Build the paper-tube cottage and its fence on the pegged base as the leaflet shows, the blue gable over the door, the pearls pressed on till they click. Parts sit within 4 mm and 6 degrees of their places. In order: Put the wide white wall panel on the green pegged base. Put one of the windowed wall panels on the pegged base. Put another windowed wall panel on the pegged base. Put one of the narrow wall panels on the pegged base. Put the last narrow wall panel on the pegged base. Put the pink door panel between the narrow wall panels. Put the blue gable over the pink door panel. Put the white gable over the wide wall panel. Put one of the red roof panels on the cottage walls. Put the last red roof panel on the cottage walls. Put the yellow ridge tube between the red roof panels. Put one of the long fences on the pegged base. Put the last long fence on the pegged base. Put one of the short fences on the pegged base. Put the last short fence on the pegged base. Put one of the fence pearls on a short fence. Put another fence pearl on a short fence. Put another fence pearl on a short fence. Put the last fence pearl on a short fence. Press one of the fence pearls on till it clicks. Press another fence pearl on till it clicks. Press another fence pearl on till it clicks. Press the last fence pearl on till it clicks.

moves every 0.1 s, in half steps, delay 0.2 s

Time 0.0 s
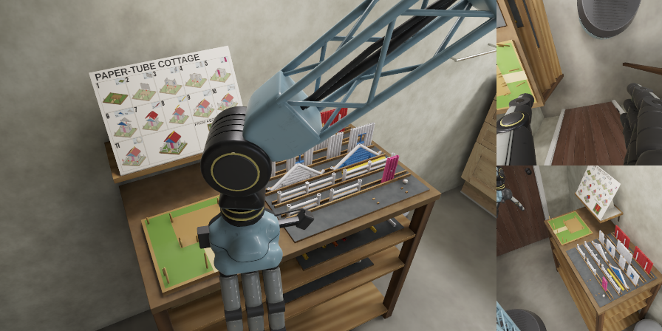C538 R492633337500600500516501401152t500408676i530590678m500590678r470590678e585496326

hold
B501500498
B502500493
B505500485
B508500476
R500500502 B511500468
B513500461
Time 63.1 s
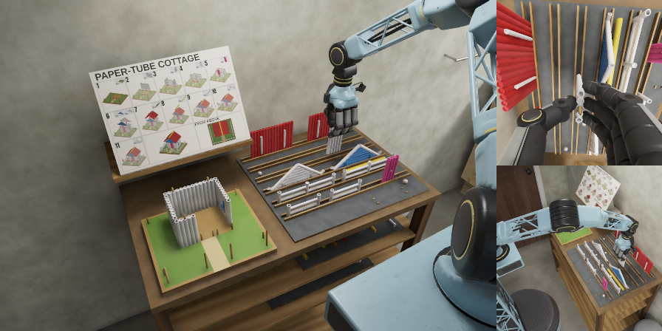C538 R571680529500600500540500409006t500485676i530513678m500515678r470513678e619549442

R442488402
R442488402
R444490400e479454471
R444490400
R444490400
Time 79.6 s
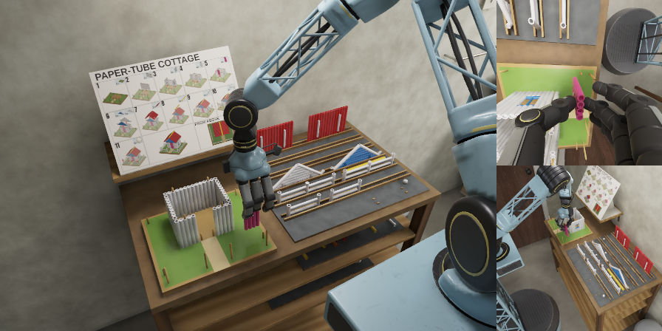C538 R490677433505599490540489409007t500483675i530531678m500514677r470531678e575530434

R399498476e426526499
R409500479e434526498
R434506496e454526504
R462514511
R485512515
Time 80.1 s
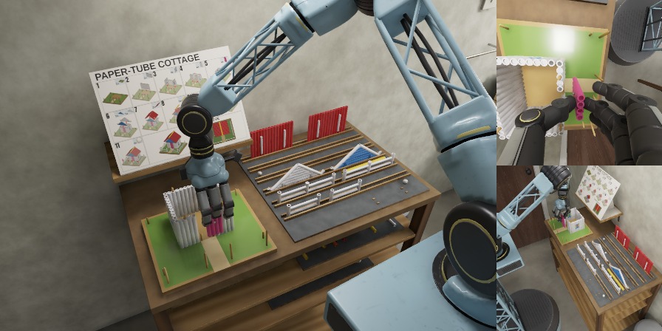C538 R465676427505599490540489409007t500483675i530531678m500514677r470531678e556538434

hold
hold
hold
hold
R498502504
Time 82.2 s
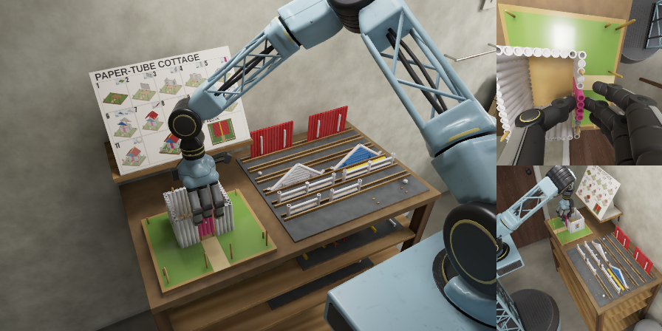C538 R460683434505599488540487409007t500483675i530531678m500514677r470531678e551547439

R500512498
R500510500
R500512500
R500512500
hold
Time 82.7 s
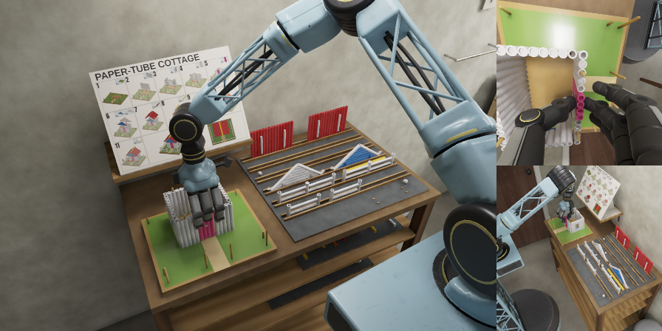C538 R460686433505599488540487409007t500483675i530531678m500514677r470531678e550549439

hold
hold
Rt500500501m500495499
Rt500500501m500498499
Rt500500499m500501500
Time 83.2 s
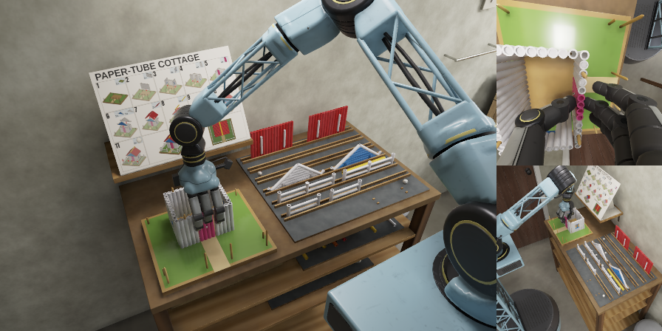C538 R460687433504599488540487409007t500483675i530531678m500514677r470531678e549550440

Rt500500499i500501500r500501500
Ri500502500m500501500r500502500
Rt500499500m500501500
R500498500i500501500r500501500
R502476502i500499500r500499500
R504452504500502498500i500498500r500498500
R514446507500512498500t500497500i500497500m500502500r500497500
R526462511502522498500t500494500i500497500m500506500r500496500
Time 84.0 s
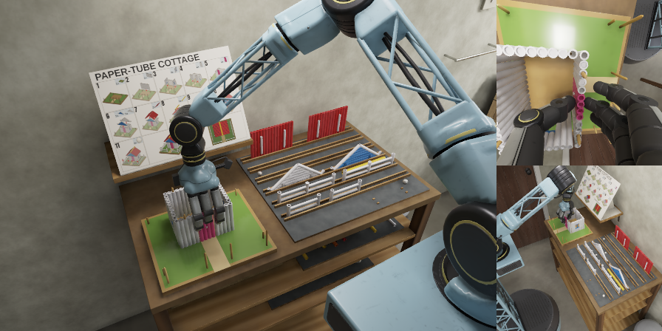C538 R460687433505599488540487409011t500482675i530532678m500516677r470532678e550549439

R539474519502530498500t500494500i500497500m500506501r500496500
R545478520502536496500i500497500r500496500
R549480522502538496500i500497500r500497500e538466489
R551480524502540496500i500496500m500501500r500497500
R551480524502540496500m500501500r500497500
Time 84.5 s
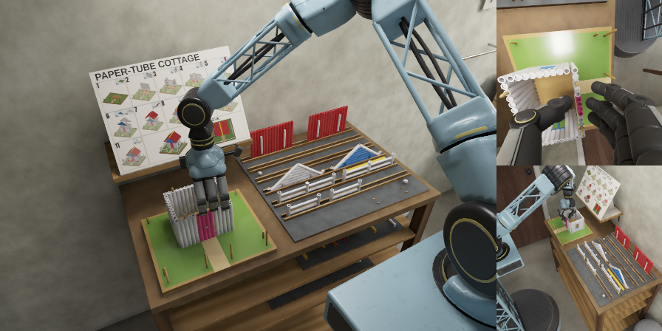C538 R467676437504599489521488403022t500476675i530528678m500522678r470527678e556539436

R549480524502540496500i500497500
R549480522502540496500
R551480524502540496500t500499500
R549480522502538496500
R549482522502538496500
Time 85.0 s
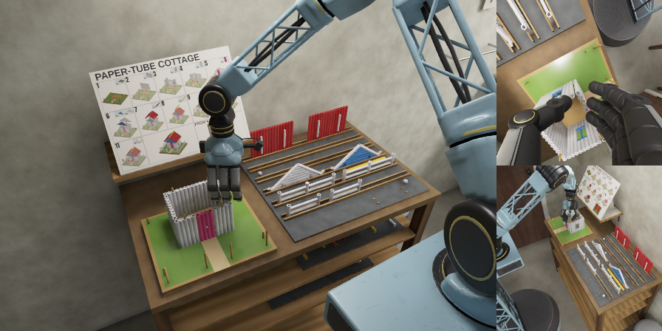C538 R479671443503599489486490402024t500475675i530524678m500523678r470524678e565530431

R549480524504538496500
R549480522504540496500
R551480522502540496500
R549480522502540496500
R549480524502540496500
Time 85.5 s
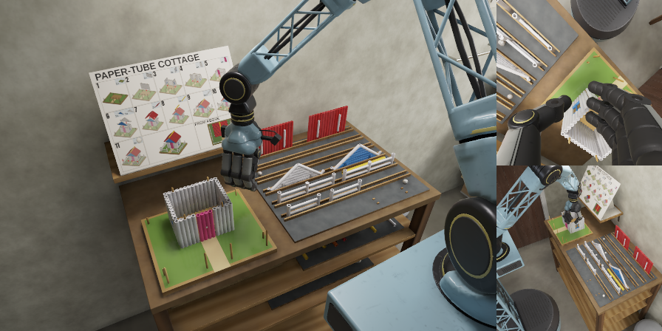C538 R492666449502600491453493412025t500475676i530523678m500523678r470523678e572521425

R549482524502540496500
R551484526502538496500
R553488528502538496500e523482483
R553490530502540496500e524486487
R555494534504540496500
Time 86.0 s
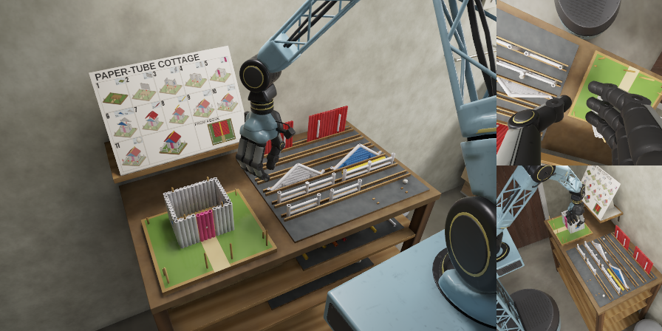C538 R505662455502600492425496434025t500474676i530523678m500523678r470523678e577514419

R555498536504538498500
R557502536502538498500
R561504540502540498500
R562508544502540498500
R562512546502540498500
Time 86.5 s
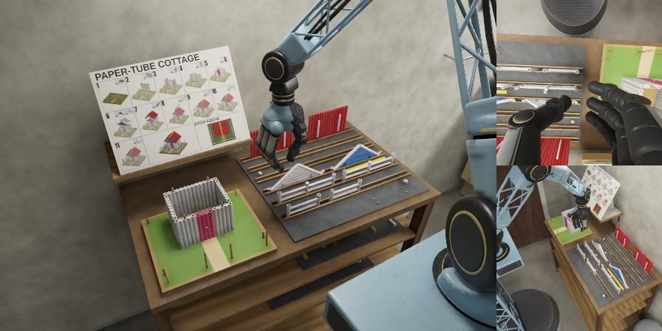C538 R519660463502600494407499464025t500474676i530523678m500523678r470523678e582511416

R564516548502540498500
R566518552502540498500
R566522552502538498500
R566524554502538498500
R568526556502540498500
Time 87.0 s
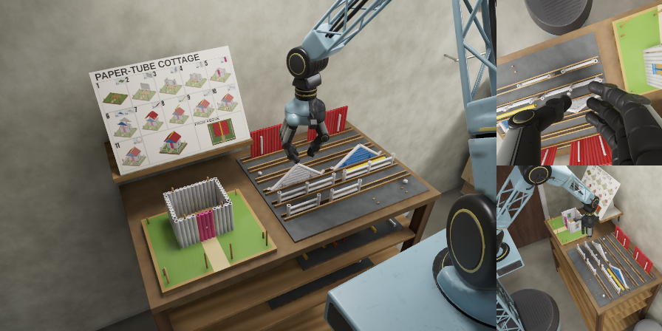C538 R535664475501600494400501499025t500474676i530523678m500523678r470523678e587512417

R568526556502540498500
R568526554504540498500
R568526554504540498500
R568524556504540498500
R568526556502540498500e523528527
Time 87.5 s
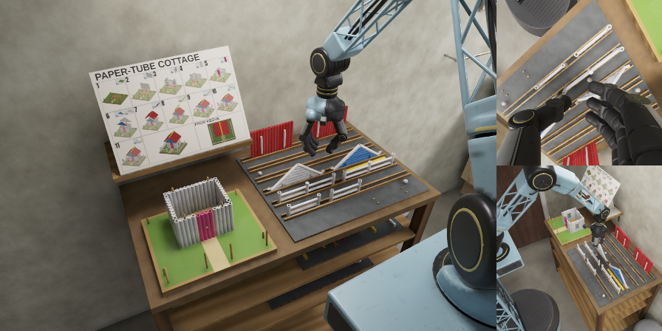C538 R550669487500600495405502530025t500474676i530523678m500523678r470523678e591517423

R568528556502538498500
R568526556502538498500
R568524554504540498500
R568526554504540498500
R568526556504540498500
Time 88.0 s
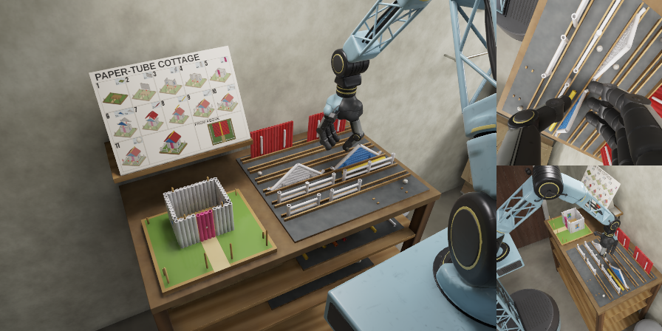C538 R570677503500600497423503564025t500474676i530523678m500523678r470523678e596525430

R566526556502540500500
R566524554502538500500
R556522542502532498500
R541516533504524498500
R521508517
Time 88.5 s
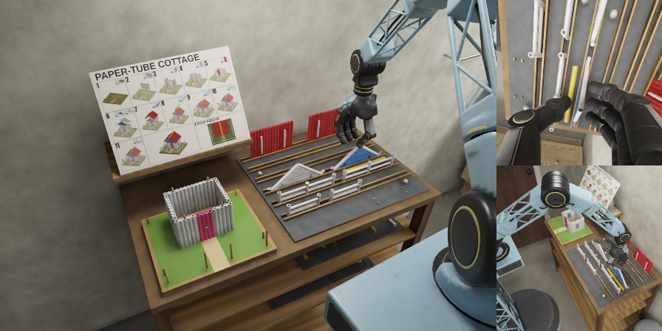C538 R587683517500600498450502587025t500474676i530523678m500523678r470523678e600534437

R508502506502504500500
R500500500
hold
hold
hold
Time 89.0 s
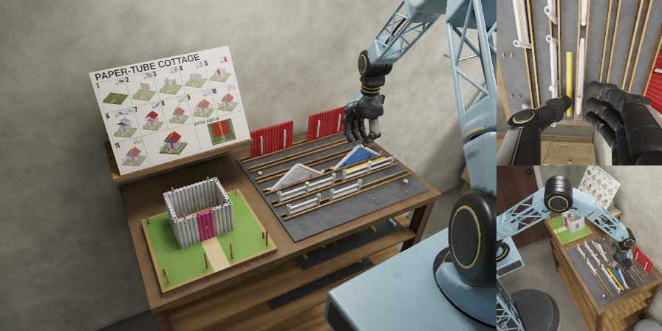C538 R593685521500600499460501592025t500474676i530523678m500523678r470523678e601537439

R500516498502500500500
R498532498
R498544498502500500500
R498542500
R500536500
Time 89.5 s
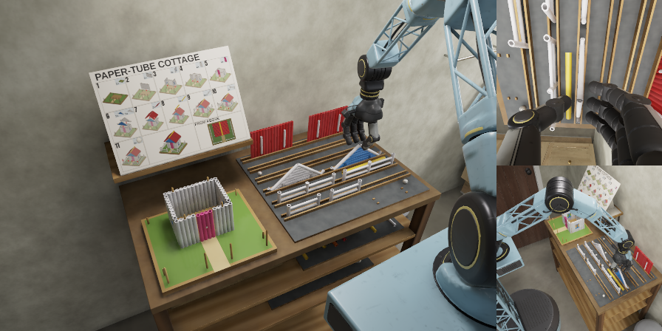C538 R592690521501600500460500592025t500474676i530523678m500523678r470523678e600538440

R500530500
R500518500
hold
hold
Rt500501500i500498500m500498500r500498500
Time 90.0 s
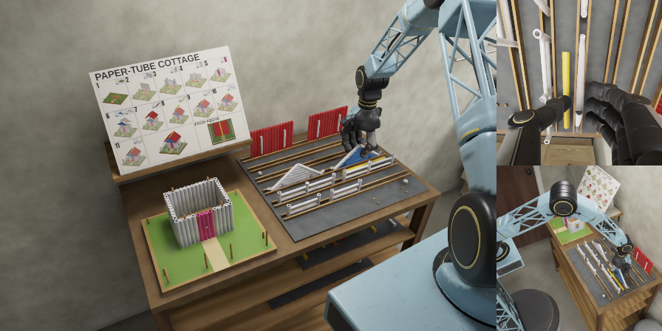C538 R592697521501600501460500592025t500474676i530523678m500523678r470523678e600543443

Rt500504500i500495500m500495500r500495500
Rr500495500
Rt500504500i500495500m500495500r500495500
Rt500504500i500495500m500495500r500495500
Rt500504500i500495500m500495500r500495500
Rt500504500i500495500m500495500r500495500
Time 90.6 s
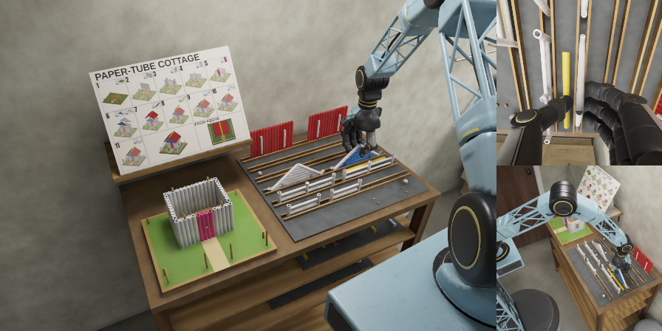C538 R592697521501600501460500592016t500478675i530518678m500518678r470518678e600543443

Rt500504500i500495500m500495500r500495500
Rt500499500i500495500m500495500r500494500
Rt500502499i500499499m500499499r500498499
Rt500508497i500497498m500497498r500497498
Rt500514494i500496497m500496497r500496497
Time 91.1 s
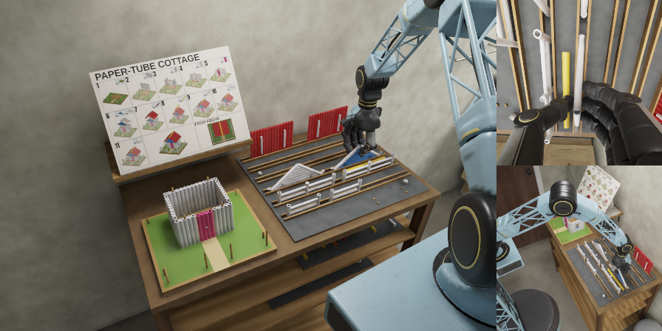C538 R592697521501600501460500592009t500480676i530512679m500512679r470512679e600543443

R500496500t500514495i500495498m500494498r500495498
R498474500t500513495i500494498m500494498r500494498
R494450496
R477438485m500493497r500493497
R457444468
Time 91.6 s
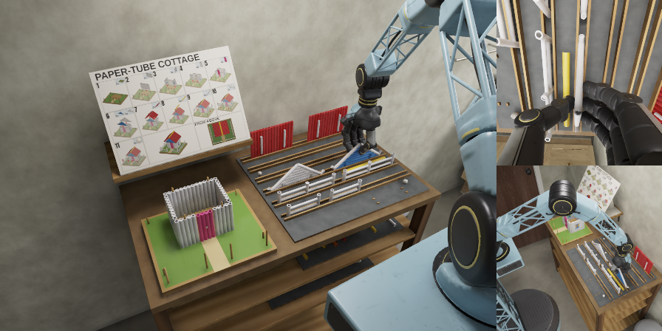C538 R592694521501600501460499592007t500483675i530513678m500513678r470513678e600542442

R430460452
R414470441
R404476435
R404476435
R406476435e453464468
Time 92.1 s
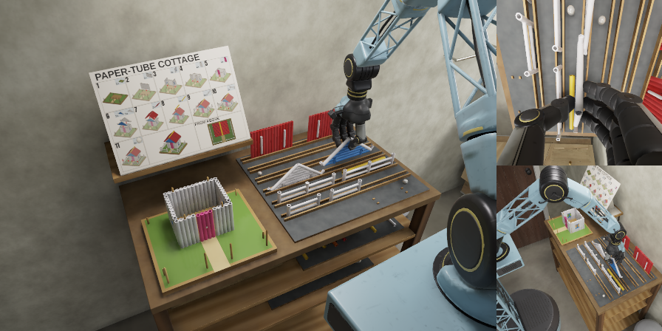C538 R577683511501600501460499592006t500483675i530513678m500513678r470513678e592530434

R406478435
R406478435
R406476435
R406476435
R406476435498500500500
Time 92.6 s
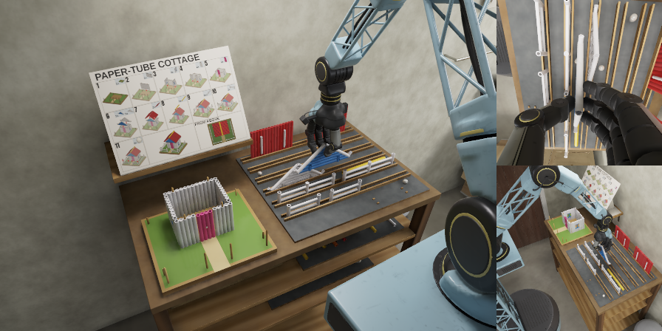C538 R552677494501600501460499592006t500483675i530513678m500513678r470513678e579520425

R406478437
R406478435
R406476437
R406476435
R406476435
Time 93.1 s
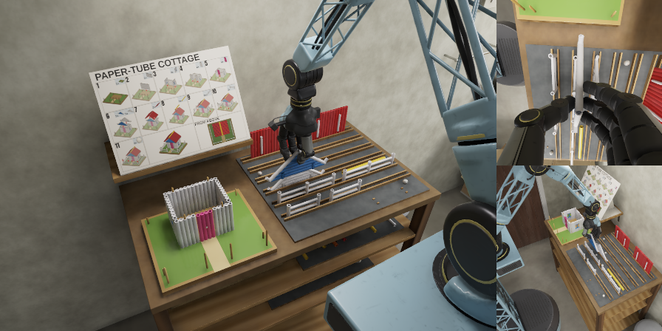C538 R528671478501600501460499592006t500483675i530513678m500513678r470513678e565513415

R406478435
R406478435
R406478437
R406476437498500500500e463492467
R406476435e465496469
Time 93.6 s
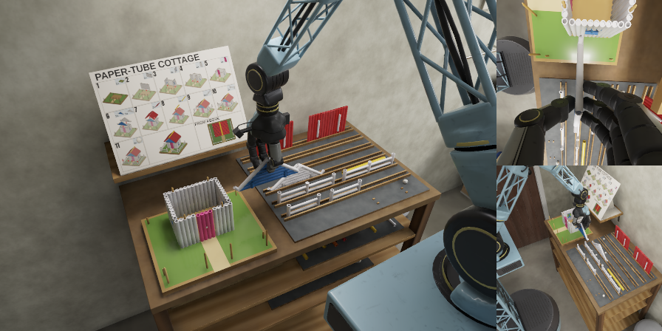C538 R504665462501600501460500592006t500483675i530513678m500513678r470513678e553509405

R406478435e463496469
R404480435
R404482435
R406486437
R412488439
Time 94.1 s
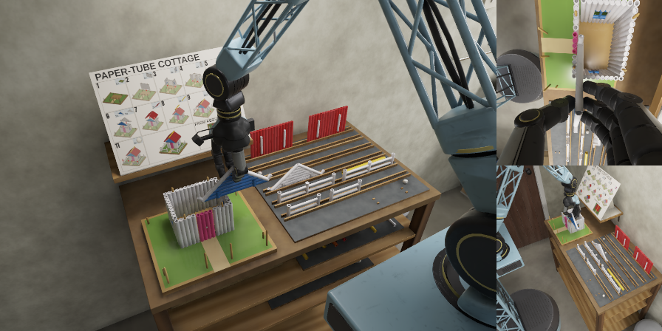C538 R482660447501600500460500592006t500483675i530513678m500513678r470513678e542508396

R422494447
R447510464
R471524481
R492520494
R498508498
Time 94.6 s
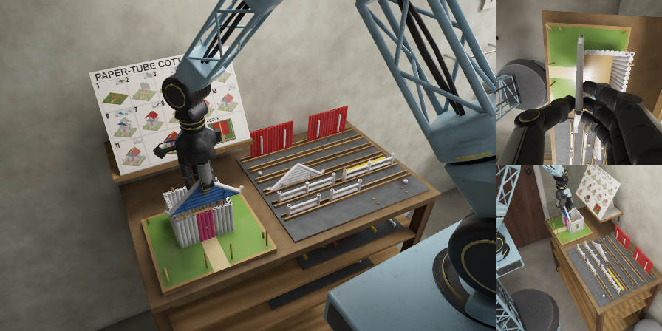C538 R461659433501600500460500592006t500483675i530513678m500513678r470513678e532510390

hold
Rt500511496i500492497
hold
R498502502502498502500
R498504504504498502500
R496508504506498504500
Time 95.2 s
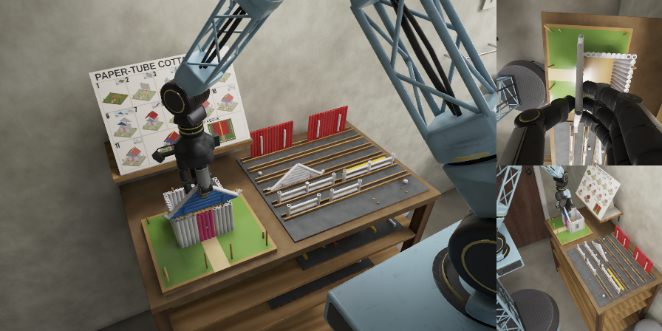C538 R460661432501600500460500592006t500483675i530513678m500513678r470513678e530511391

R498510504
R500510502504500502500
R500512502
R500512500
R500512500
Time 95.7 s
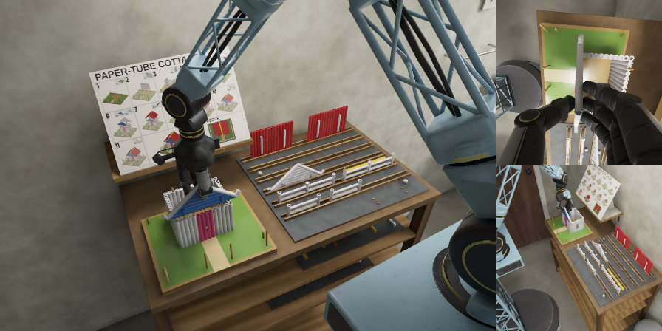C538 R459663433499600503459496591007t500483675i530513678m500513678r470513678e529511390

R502512500
R500512500
R500510500
R500506500
hold
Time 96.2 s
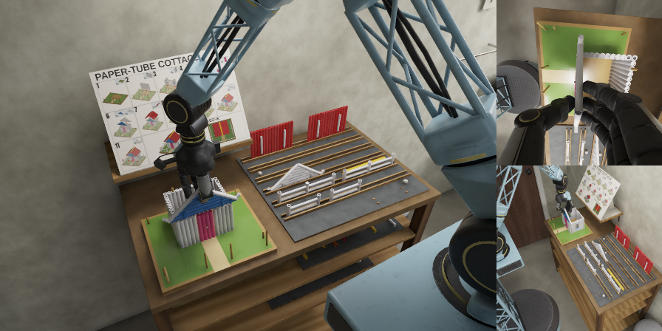C538 R459667433499600504459496591007t500483675i530513678m500513678r470513678e527513391

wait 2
Rt500506498i500496499m500497499r500497499
Rt500500501i500499500m500499500r500499500
Rt500499500i500501500m500501500r500501500
hold
Rt500499500i500501500m500501500r500501500
Rt500499500i500502500m500502500r500502500
Rt500495500i500506500m500506500r500506500
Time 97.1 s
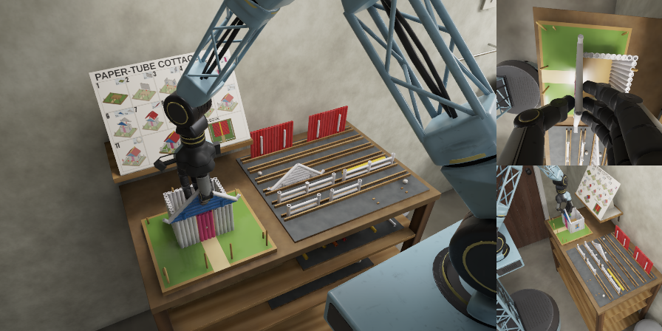C538 R459667433498600504459496591009t500481676i530514678m500514678r470514678e527513391

Rt500491500i500509500m500508500r500509500
Rt500493500i500507500m500507500
Rt500497500
hold
Rt500501500
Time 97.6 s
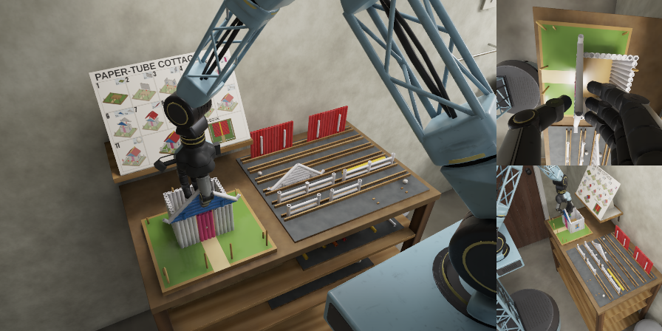C538 R459667433498600504459496591023t500475676i530521678m500521678r470521678e527513391

R500484500
R500458502
R508442508
R523444517
R541468533
R562498550
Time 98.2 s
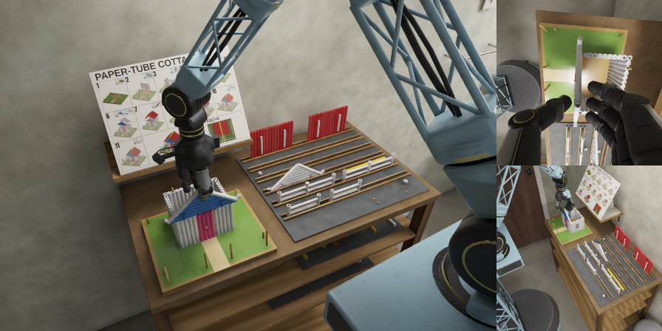C538 R460661434498600504459495591025t500474676i530523678m500523678r470523678e530510389

R576524561498500500500
R582534567
R584534567498500498500
R584534567
R584534567
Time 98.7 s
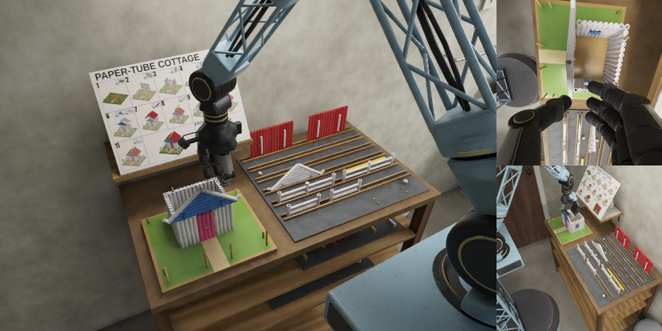C538 R475660446498600503459496591025t500475676i530523678m500523678r470523678e539508394

R585534569e540518551
R582532567
R582534567498500500500
R580534567
R581534569
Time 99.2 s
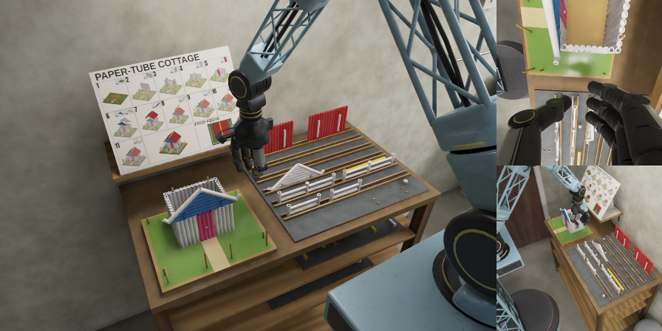C538 R497669463499600503459497591025t500475676i530523678m500523678r470523678e548512407

R581532571
R581534571
R581534571500502498500
R581534571
R570528562
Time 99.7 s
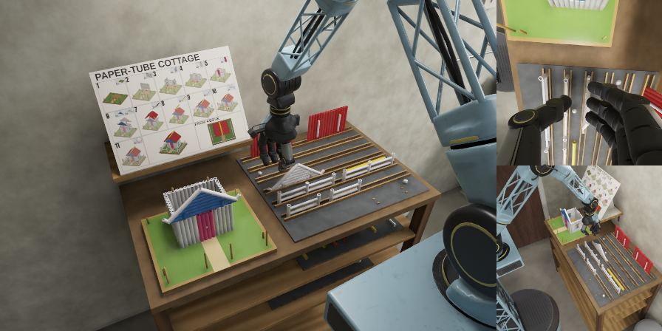C538 R517678481499600501459498591025t500475676i530523678m500523678r470523678e558519420

R556522548500500500500
R533514531
R514506513
R502500502
hold
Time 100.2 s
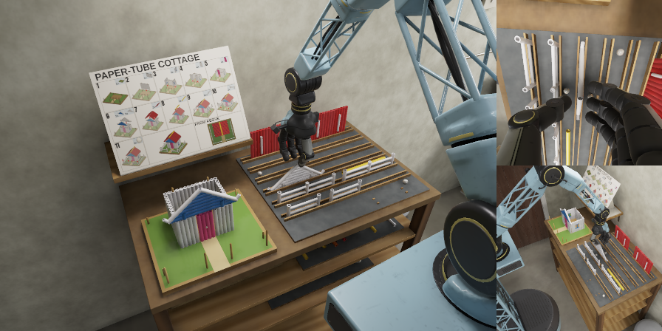C538 R533684494500600500460500591025t500475676i530523678m500523678r470523678e567527429

hold
R500518500
R500534500
R500546498
R500546500
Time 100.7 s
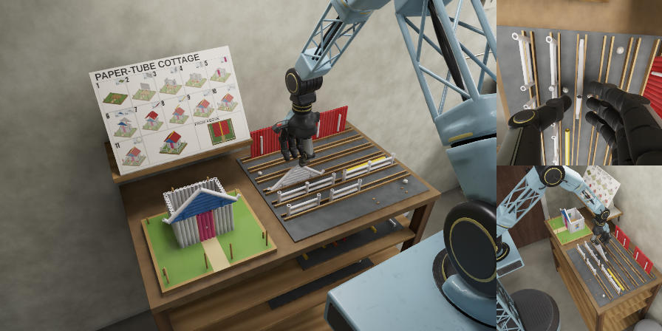C538 R533685495500600501460499591025t500475676i530523678m500523678r470523678e566527429

R500540498
R500534500
R498518500502500500500
hold
hold
